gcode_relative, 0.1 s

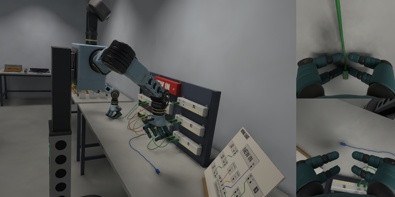R 288 -401 174, 2 1 -100, -30 95 0, 24, tips 19 -20 109, 19 20 109, -19 20 109, -19 -20 109. L 334 417 -7, 0 2 -100, -95 -30 0, 9, tips 19 13 109, 19 -13 109, -19 -13 109, -19 13 109. Base. Camera -184 -1214 589, 44 87 -22, 90 -43 9

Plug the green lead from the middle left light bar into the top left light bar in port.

T1 G91 G1 X0.0 Y0.0 Z0.0 A0.0 B0.0 C0.0 S24.3
T2 G91 G1 X0.0 Y0.0 Z0.0 A0.0 B0.0 C0.0 S2.3
T2 M100 (thumb) 0.0 -1.2 0.1
T2 M100 (index) 0.0 1.3 0.1
